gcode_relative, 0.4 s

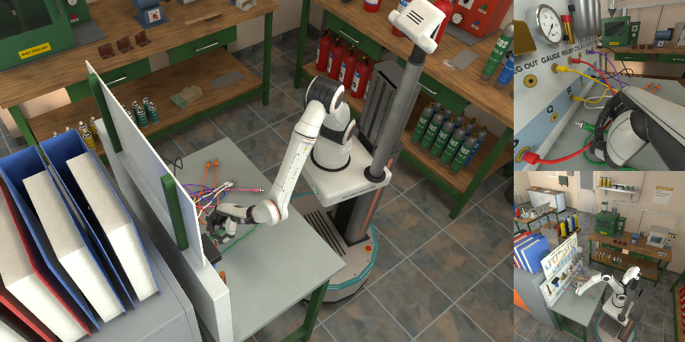R 650 167 74, 58 12 -81, 21 -98 0, 0, tips 26 55 154, 28 74 158, 9 64 89, -15 61 79, -32 60 72. Base. Camera 831 953 1409, -26 -58 -77, -92 39 1

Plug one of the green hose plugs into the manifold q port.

G91 G1 X42.1 Y6.8 Z-9.4 A0.2 B-0.7 C-1.0 S0.0
